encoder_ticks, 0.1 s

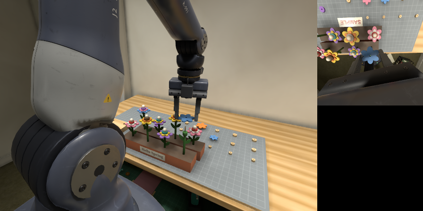R joints 7 19 106 0 55 -21, 406 -39 189, 0 0 -100, 26 -97 0, 52. Torso joints 542. Base. Camera -31 -192 421, 79 47 -39, 50 -86 -1
2123,2268,3254,2050,2672,1804,52,542,0,0,2048

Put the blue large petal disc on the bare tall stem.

2128,2259,3272,2050,2663,1799,46,542,0,0,2048
